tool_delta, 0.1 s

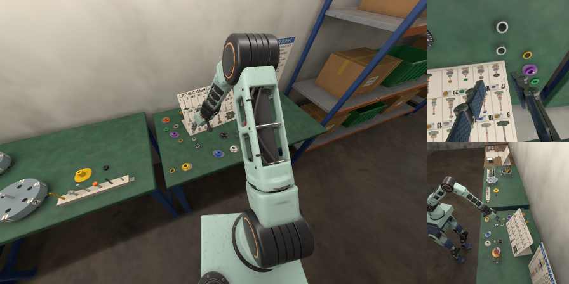R -95 633 638, -31 86 40, -79 0 -62, 50. Base. Camera 804, 0 78 63, 100 0 0

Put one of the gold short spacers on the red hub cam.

R483536537502495503500
